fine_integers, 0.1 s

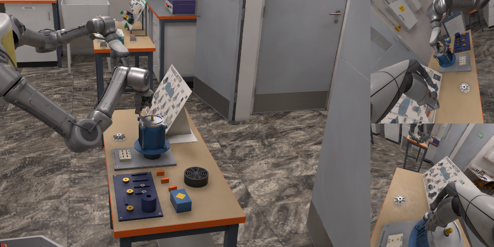R 611 83 210, -12 9 -99, 50 87 2, 2, tips 18 38 122, 19 64 124, 7 48 70, -11 45 62. L 547 355 307, 0 0 -100, -62 78 0, 8, tips 17 -34 123, 18 -68 124, 7 -47 80, -11 -44 71. Base. Camera 413 -1610 963, 21 88 -43, 98 -22 4
61088,8328,20950,-7763,-28966,-820,152,1763,3822,12223,1907,6352,12384,709,4836,6960,-1116,4544,6199,54729,35522,30710,-10304,29620,8,751,1686,-3371,12256,1811,-6793,12355,714,-4691,7977,-1073,-4354,7124,0,0,0

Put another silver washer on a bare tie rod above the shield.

61106,8336,20447,-7767,-28972,-819,0,1763,4309,12104,1984,5846,12173,709,4838,6952,-1116,4618,6206,54720,35511,30720,-10303,29621,4,744,1636,-3369,12250,1777,-6762,12339,680,-4736,7965,-1072,-4354,7134,10,2,1
